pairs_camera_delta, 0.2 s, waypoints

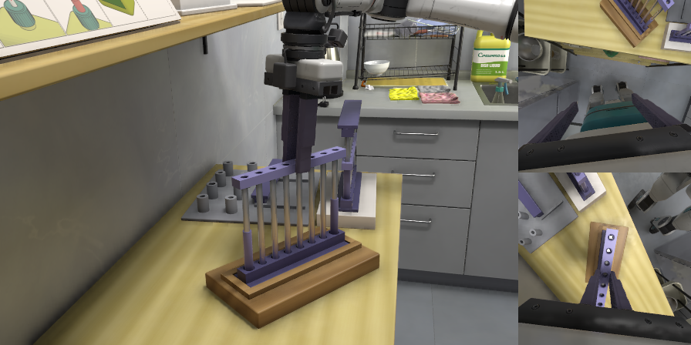R 60 -16 840, -4 96 29, 60 26 -76, 21. L 374 -80 642, 4 94 35, -4 -35 94, 128. Camera 493, -4 -94 -35

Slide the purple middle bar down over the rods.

R: position x=+1 y=+23 z=+8 grip=-21 | L: position x=+0 y=+0 z=+0
